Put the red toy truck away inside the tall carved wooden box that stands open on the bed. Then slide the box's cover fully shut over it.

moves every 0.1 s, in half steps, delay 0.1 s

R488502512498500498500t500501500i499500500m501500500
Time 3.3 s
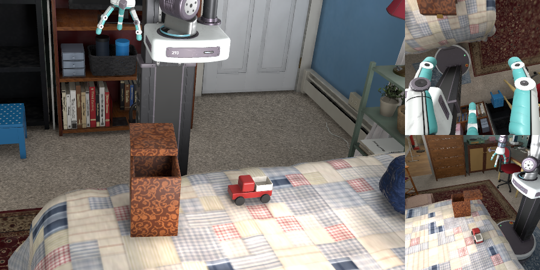C528 R448629645490599490409495541119t500431623i559534623m441534623e485542692

R502508506498488498500t500512500i490494500m510494500
R526516498500470500500
R548524490500454500500t500511500i491495500m509495500
R562530484500442500500t500507499i492496499m508496499
R570532480500438502500t500506500i497498500m503498500
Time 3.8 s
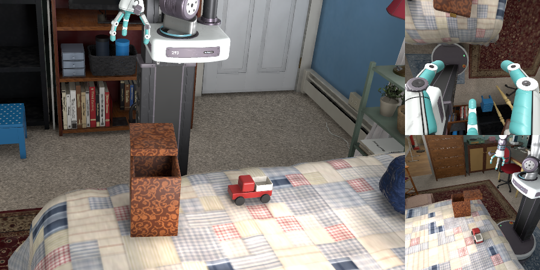C528 R457632642491599489402493517099t500444623i549528624m451528624e486542692

R574532478500436502500i497498500m503498500
R576532476500434502500t500496500i496498500m504498500
R576532474500434502500t500502501i488493500m512493500
R578532474500436502500t500499500i498499500m502499500
R580532474500436502500t500510500i490494500m510494500
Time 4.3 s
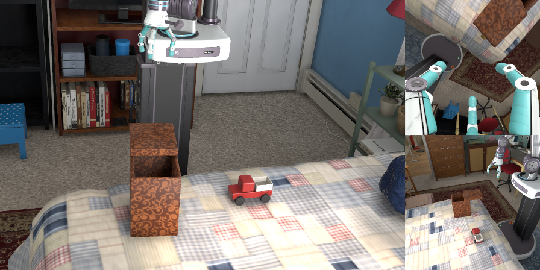C528 R478641635496599486409490459083t500447624i540523623m460523623e487542687

R584532472498436502500t500501500i505503500m495503500
R588534470498434502500t500500499
R592536470498434502500
R596536470498436502500
R598536470498438502500
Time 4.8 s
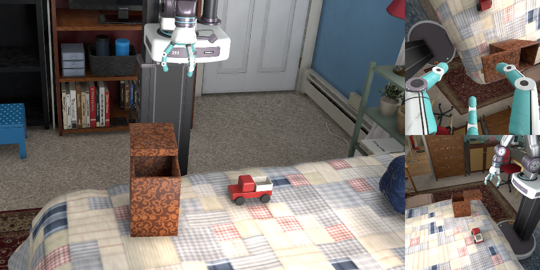C528 R500649626502599485449488415087t500449623i543525624m457525624e493545674

R600536470496438504500
R600538470496440504500
R600538470496444504500
R600536472496446504500
R600536472496448504500
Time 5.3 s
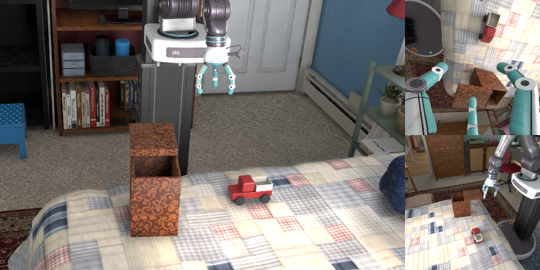C528 R525659617506599486501486401088t500449623i544525623m456525623e506553661

R600536472494450502500
R600536472494452502500
R598536474496454504500
R598538474494456504500
R594536474494458502500
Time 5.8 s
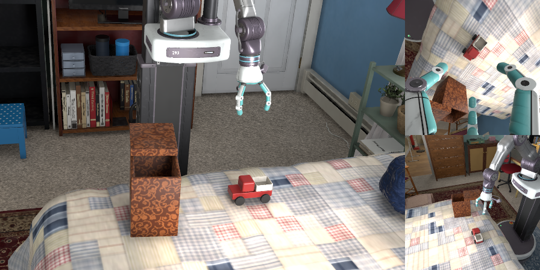C528 R554670607509599487548484414088t500449623i544525623m456525623e524570650

R590534476494460502500
R578530480494466502500
R562524486496472502500
R538514496496482502500
R516506504
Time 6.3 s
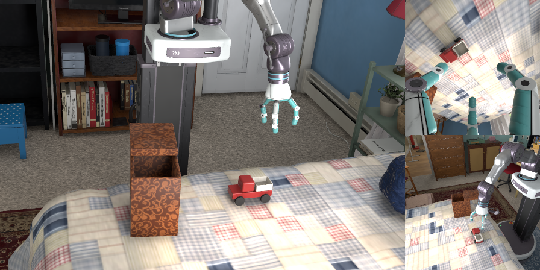C528 R572676600511599488570484431088t500449623i544525623m456525623e534584647

hold
hold
hold
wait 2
R498502510
R496502512
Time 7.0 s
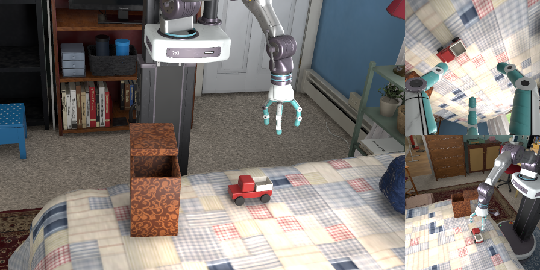C528 R572677600511599487571483431088t500449623i544525623m456525623e534585647

R498500512
hold
hold
hold
R498504506
R498512508e506542488
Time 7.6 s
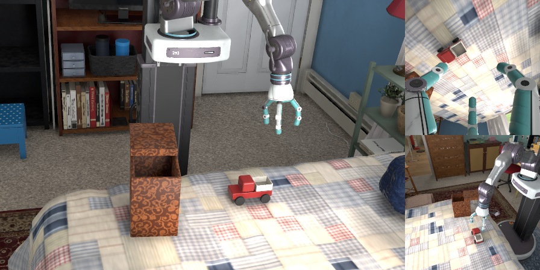C528 R572677601511599487571483431088t500449623i544525623m456525623e534584647

R498526508e506556488
R498538508e506568488
R498548506e506576486
R498550506e508576488
R498544508e506572488
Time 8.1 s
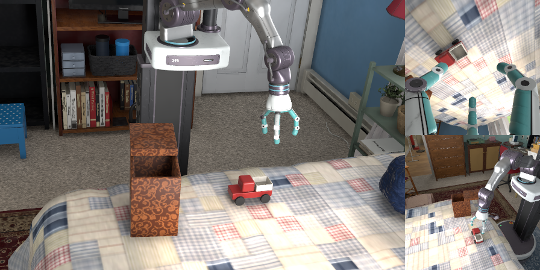C528 R572686601511599487571483431088t500449623i544525623m456525623e534592647

R498540508e506570490
R500540508e506570490
R500540506e506570490
R498540506e506570490
R498542508e506570490
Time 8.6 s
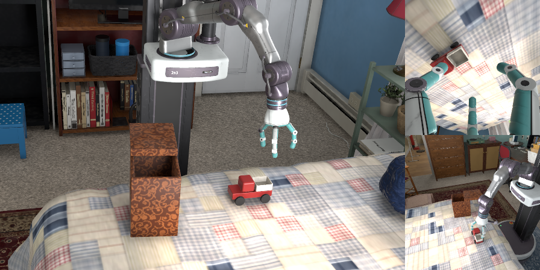C528 R572697601511599487571483431088t500449623i544525623m456525623e534603647

R498540508e506570490
R498542508e506570490
R498542506e506570490
R500534506e506566490
R500520506e504554492
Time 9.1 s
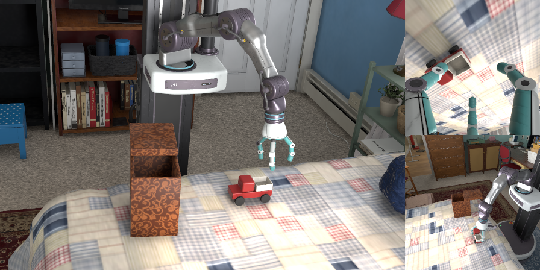C528 R572708601511599487571483431088t500449623i544525623m456525623e534614647

hold
hold
hold
hold
hold
R498526512498500500500
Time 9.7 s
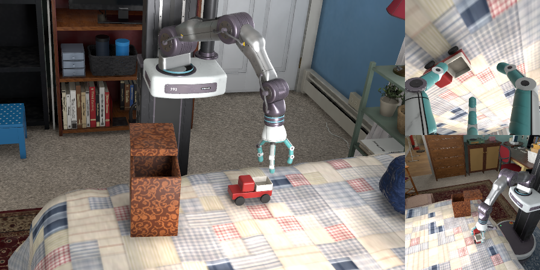C528 R572710601511599487571483431088t500449623i544525623m456525623e534617647

R498550514
R498556512
R500548510
R498540508
R498532508
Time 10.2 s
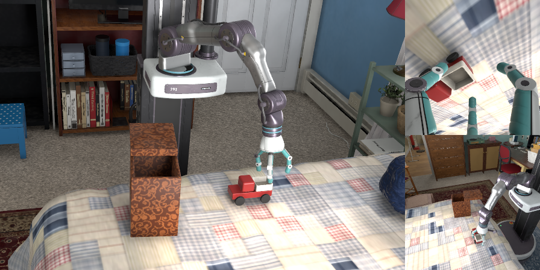C528 R572720602512599487571483431088t500449623i544525623m456525623e536624645

R498526508
R500522506
R500514506
hold
hold
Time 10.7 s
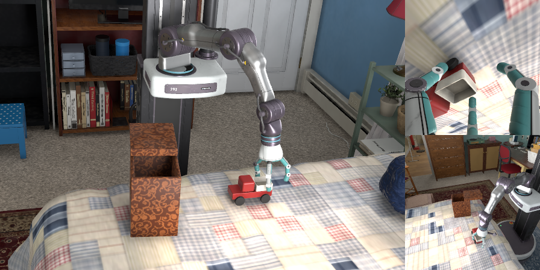C528 R572727602512598487571483431088t500449623i544525623m456525623e537629644

R498500508t500512501i506503500m507496500
Rt500513501i507504499m510494500
Rt500512501i510506498m509495501
Rt500510501i510506497m507496501
Rt500510501i510506497m507496501
Rt500510500i510506496m507496500
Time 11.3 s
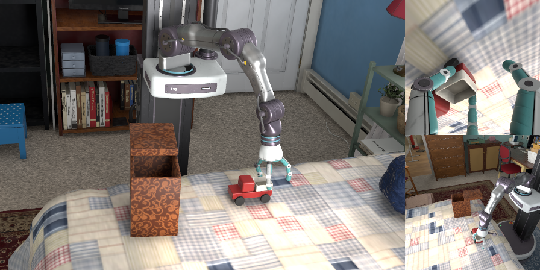C528 R572727602512598487571483431079t500463624i553530622m465520624e537629644

Rt500511499i510506495m507496500
Rt500513498i510506495m508495499
Rt500514497
Rt500513497i505503497
Ri504502498m511494499
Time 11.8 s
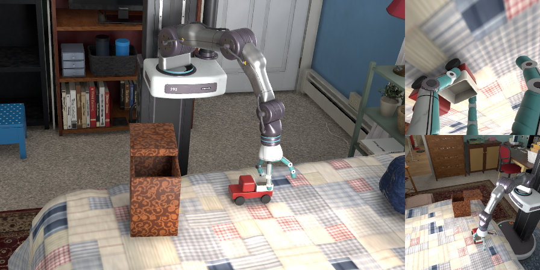C528 R572727602512598487571483431084t500471625i568539616m466520625e537629644

Rt500510497i504502498
R498496506m513493499
R490476504496502498500
R480452502494504496500
R474442502494506496500
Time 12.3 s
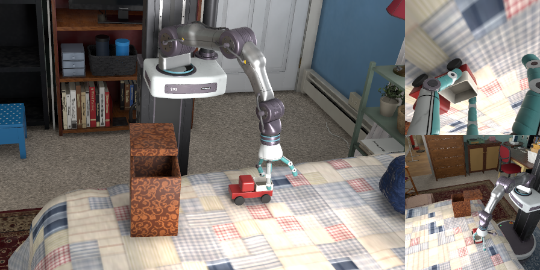C528 R571725602512598486570481431087t500473625i571541614m465520625e536626644

R470440500496510496500
R462446496496516496500
R454454492494522494500
R448458492492528490500
R444456490492532488500
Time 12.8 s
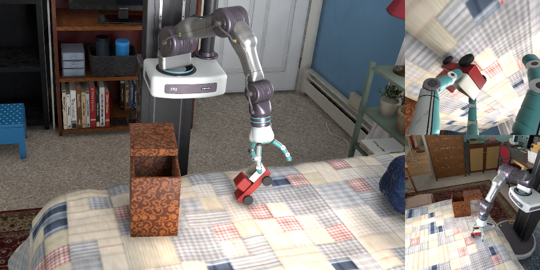C528 R562710600515597480560475424087t500473624i572541614m465520626e528611646

R446450486492532488500
R448442482492532488500
R450432480490532486500
R452426480490532486500
R452424480490532486500
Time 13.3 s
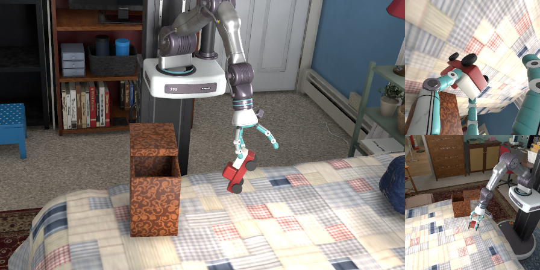C528 R549696595519592467532462413087t500473624i572541614m465520626e517598651

R452424478490532486500
R452424478488530484500
R452424478488530484500
R452424476488530484500
R450424476490530484500
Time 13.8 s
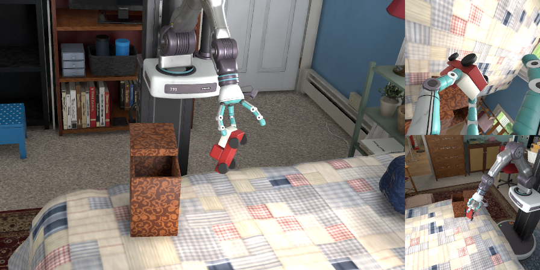C528 R537675588520586452500451413087t500473624i572541614m465520626e507587659

R450424476488530484500
R448426476488530482500
R444432474488530482500
R438440470488530484500
R434452468486530484500
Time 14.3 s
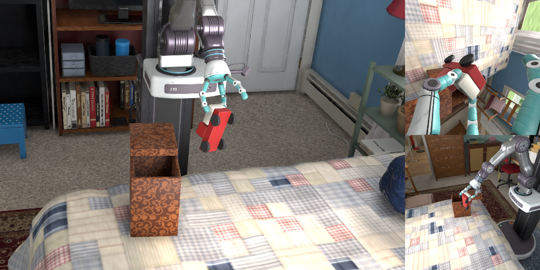C528 R525655580518577439468446423087t500473624i572541614m465520626e499581668

R430462464486530484500
R422472460486530484500
R416480458488532484500
R410490454486532484500
R408498452486530486500
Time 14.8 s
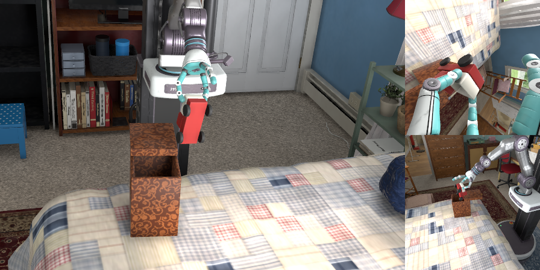C528 R506644568508566425437445445087t500473624i572541614m465520626e493582666

R412502456488526488500
R420502462488522490500
R434500472490518492500
R450500482492512494500
R466502494496506496500
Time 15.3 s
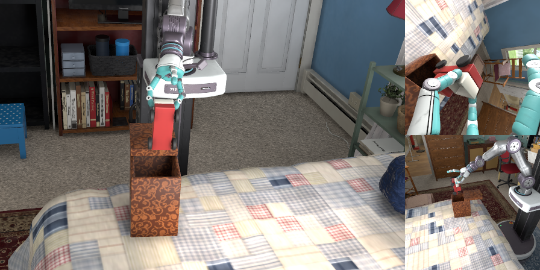C528 R489644557498559419423448464087t500473624i572541614m465520626e490585660

hold
hold
R490500504
R490504504500500500500
R490526500510500500500
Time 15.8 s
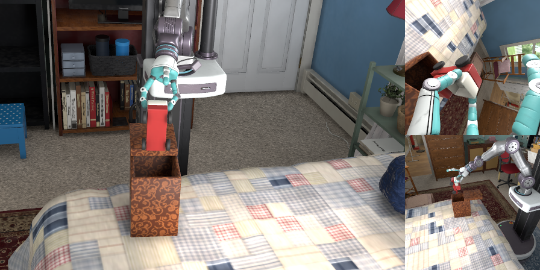C528 R486644556496558418421448467087t500473624i572541614m465520626e489585659

R488550496520500498500
R490566494526500498500
R490572494528500498500
R492574496528498500500
R492574498528498500500
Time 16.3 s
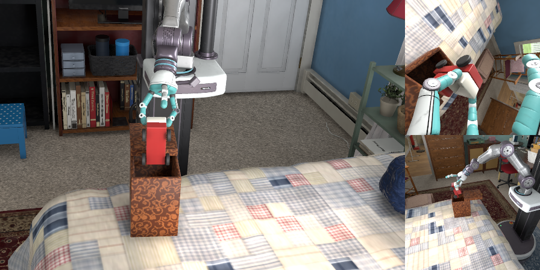C528 R486660554497573432421457457087t500473624i572541614m465520626e488594648

R490574500528500498500
R488574504526500498500
R486574508524500498500
R486572512522500498500
R486568512520500498500
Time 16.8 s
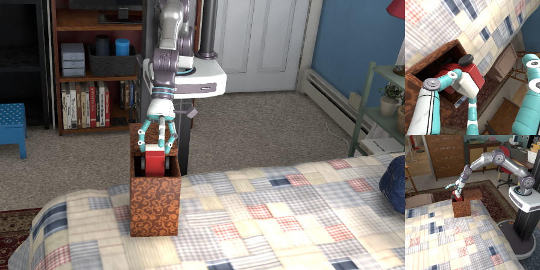C528 R485680554497588452420469448087t500473624i572541614m465520626e488607637

R486562510516500498500
R486554510514500498500
R488548510512500498500
R492542506510500498500
R494538504508500498500
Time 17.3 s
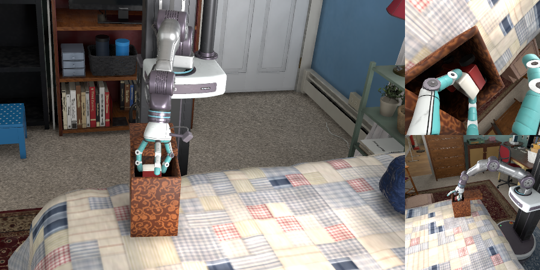C528 R484695555498593464420477445087t500473624i572541614m465520626e487616632

R496534502
R496530504502498498500
R494524504502498500500
R494520506502500498500
R494512508502500498500
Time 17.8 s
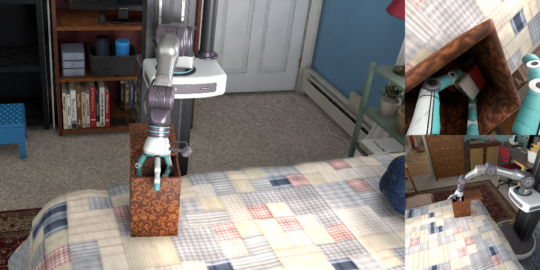C528 R484703553498595469420480443087t500473624i572541614m465520626e487625628

hold
hold
R494498512
hold
hold
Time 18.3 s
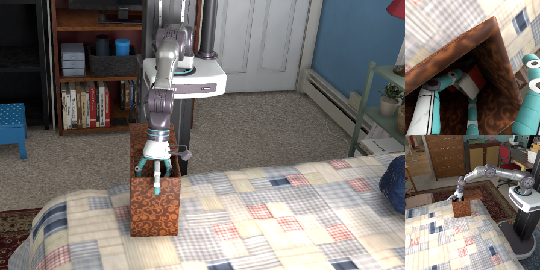C528 R484705553498595470420480443087t500473624i572541614m465520626e487627627

R492500514
R490500516
hold
hold
R494498512
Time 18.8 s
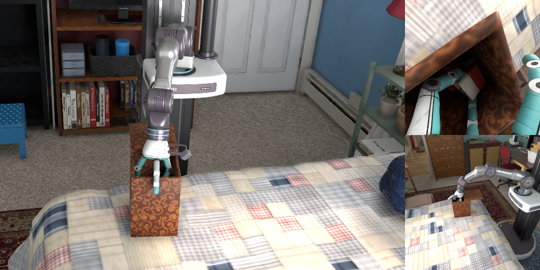C528 R484705554498595470420480443087t500473624i572541614m465520626e486627628

hold
Rt500495500i503501499m500500501
Rt500490500m500500501
Rt500491499m501500500
R494502510t500491499i503502498
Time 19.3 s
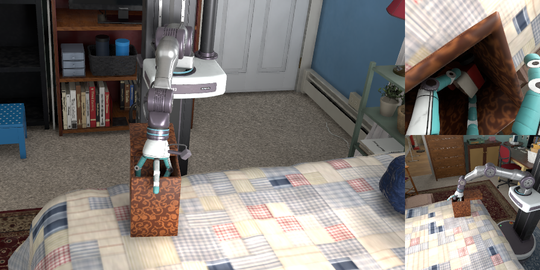C528 R484705554498595470420480443091t500469625i574543613m464521626e486626628

Rt500492499i503502498
Rt500498500i503502498
Rt500502500i503502498
Rt500505500i502501498
Rt500504499
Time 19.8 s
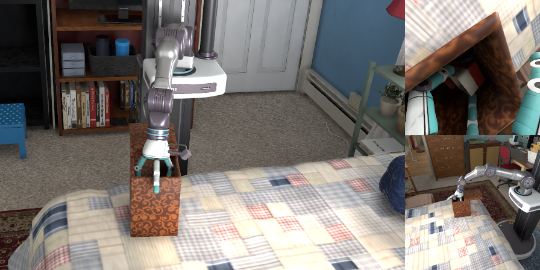C528 R484705554498595470420480443099t500462624i579545610m465520626e486627628

Rt500503499
Rt500502499
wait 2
R494480512
R494456512498500500500
R494438510
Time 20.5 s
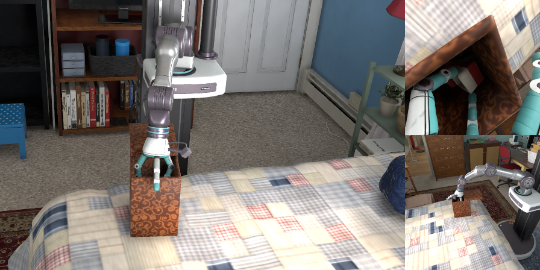C528 R484702554498595470420480443097t500466622i579546609m465520626e487626628

R494426512496500500500
R492412516494500500500
R492404522492500500500
R488418546492500500500
R484442574492502500500
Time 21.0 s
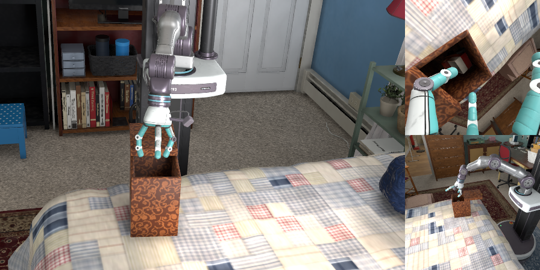C528 R483678558497593464420476445097t500466622i579546609m465520626e487606637

R482472596492504500500
R481494608494504500500
R479504612496504500500
R477506612496506500500
R477508612496506498500
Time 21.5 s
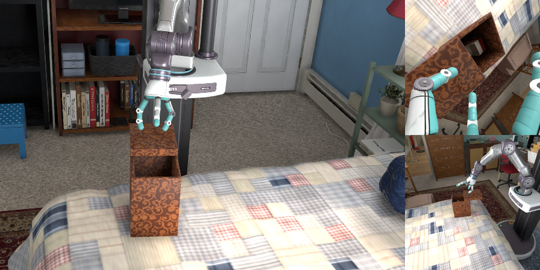C528 R481674582496591458418472449097t500466622i579546609m465520626e486589654

R477506612498506500500
R477506608498506500500
R477508604498508500500
R476520592498508498500
R476534574500506498500
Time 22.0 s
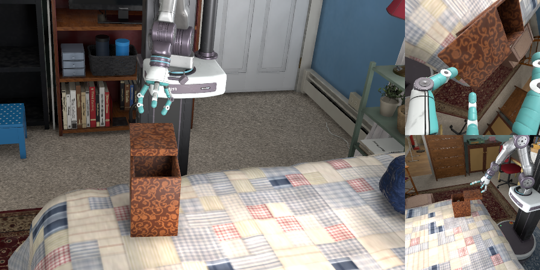C528 R478675609492589454415470456097t500466622i579546609m465520626e487579673

R480554538504502498500
R486566502502500500500
R490548466490496500500
R496520442478494502500
R498502438472492504500
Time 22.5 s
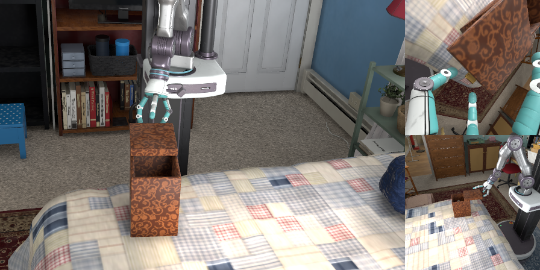C528 R478687610492587451415468457097t500466622i579546609m465520626e485582665

R498498440470492504500
R498498446474494502500
R498498454478496502500
R498498462482496502500
R496500468484496500500
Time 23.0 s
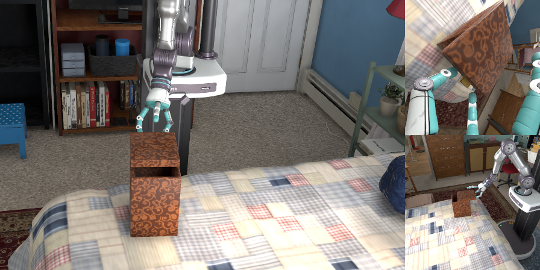C528 R480686594492573433419456462097t500466622i579546609m465520626e485588655

R494500474486498500500
R494500478488498500500
R494500482490498500500
R492500486492498500500
R492500494494498500500
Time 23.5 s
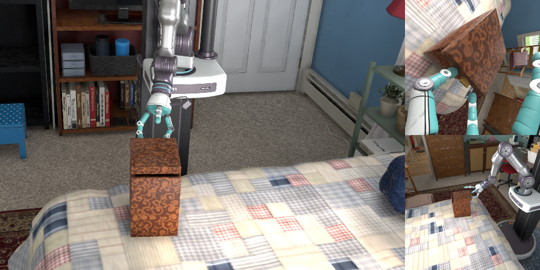C528 R481686587492566425420451465097t500466622i579546609m465520626e486592650

hold
R490502504
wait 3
R488502502
R488502498
R488502498500500500500
R488502500
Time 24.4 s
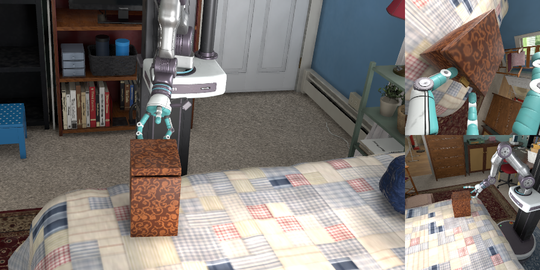C528 R481685586492564424420450466097t500466622i579546609m465520626e486593649

hold
hold
R490502502
R490502500
R490500498
R490500498
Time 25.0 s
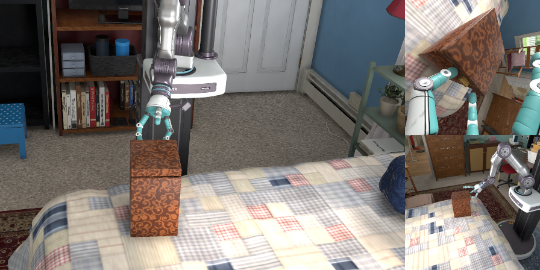C528 R481686585492564424420450466097t500466622i579546609m465520626e486593649

hold
R492502500
R492502500
R490502500
hold
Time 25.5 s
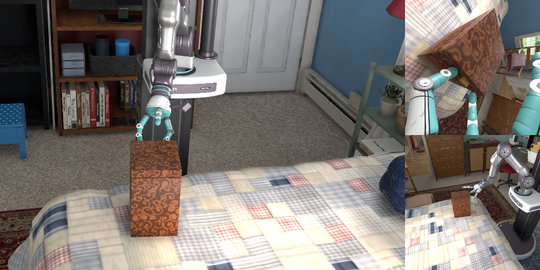C528 R481686583492564424420450466097t500466622i579546609m465520626e486593649

R490500502
Rt500502499
Rt500503498
R490502502t500504498
R490502502t500504498
R490502508500500500500t500488502i481489511m485509497
R486502532504502500500t500462501i481489514m475514497
R480498562512504498500t500462501i483490512
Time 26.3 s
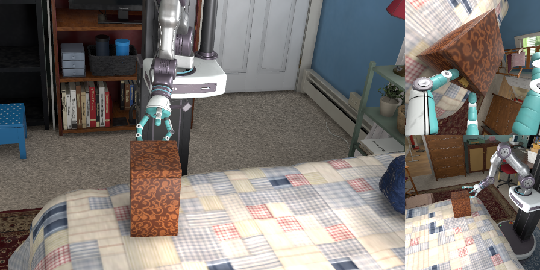C528 R481685583493565424420450466095t500467621i576544611m463521626e486593649

R478484582516504498500t500477500
R478466586516506498500t500492500
R480446568512504498500t500499500
R482434546506504498500
R482440530504502498500
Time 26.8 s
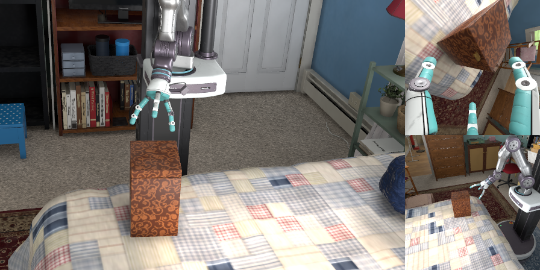C528 R479678601491573432418455464119t500431623i560534623m441534623e486583664

R484454522
R484474512502500500500
R486492506
hold
hold
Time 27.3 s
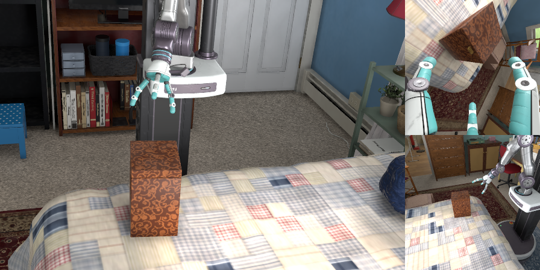C528 R478668605490574434418456464119t500431623i559534623m441534623e487577678

hold
hold
R486500506
hold
hold
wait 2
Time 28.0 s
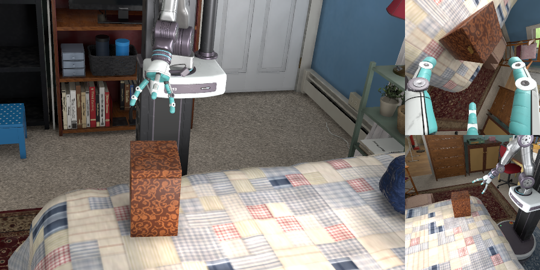C528 R478668606490574434418456464119t500431623i559534623m441534623e487577678

hold
hold
hold
hold
hold
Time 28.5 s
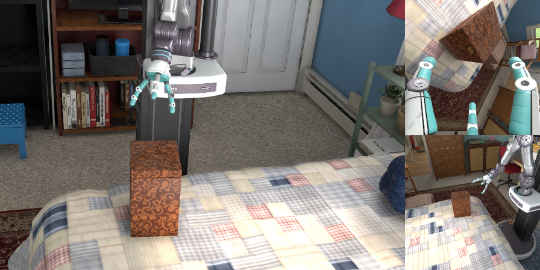C528 R478668606490574434418456464119t500431623i559534623m441534623e487577678

done
